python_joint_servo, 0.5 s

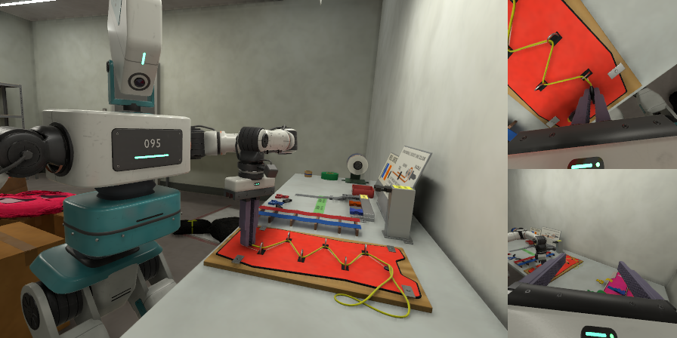R joints -1 61 74 112 -53 89 -14, 321 -396 1177, 71 69 -12, 69 -72 -3, 128. L joints 95 40 -88 123 -84 92 66, 356 131 836, 0 0 -100, -29 -96 0, 11. Torso joints 234. Base. Camera 730 -454 1131, -52 84 -16, 84 54 5
right.servo_j([-0.026, 1.064, 1.295, 1.947, -0.931, 1.561, -0.246])
right.gripper.move(0.128)
left.servo_j([1.656, 0.703, -1.535, 2.143, -1.465, 1.610, 1.147])
left.gripper.move(0.011)
torso.move(0.234)
base.move(0.000, 0.000, 0.000)

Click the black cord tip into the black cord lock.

left.servo_j([1.642, 0.736, -1.512, 2.186, -1.465, 1.626, 0.781])
left.gripper.move(0.000)
